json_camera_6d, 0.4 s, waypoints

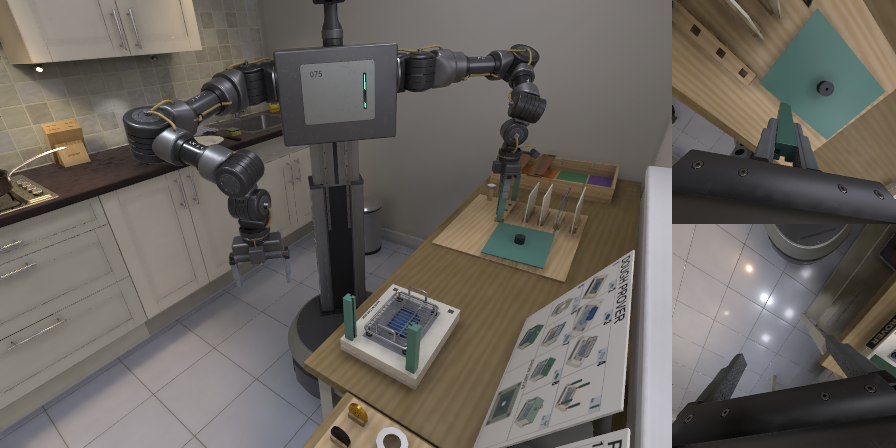R -179 139 886, 6 88 47, 99 -11 9, 110. L 569 -104 1212, 6 88 47, -13 47 -87, 20. Base. Camera 1413, -6 -88 -47
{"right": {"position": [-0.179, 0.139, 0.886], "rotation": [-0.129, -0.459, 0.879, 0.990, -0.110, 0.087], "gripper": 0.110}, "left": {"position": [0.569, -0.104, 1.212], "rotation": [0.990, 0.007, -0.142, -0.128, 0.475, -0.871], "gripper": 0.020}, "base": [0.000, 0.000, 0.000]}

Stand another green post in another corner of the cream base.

{"right": {"position": [-0.179, 0.140, 0.886], "rotation": [-0.129, -0.460, 0.879, 0.990, -0.111, 0.087], "gripper": 0.110}, "left": {"position": [0.480, -0.042, 1.093], "rotation": [0.979, -0.141, 0.150, 0.198, 0.450, -0.871], "gripper": 0.009}, "base": [0.000, 0.000, 0.000]}
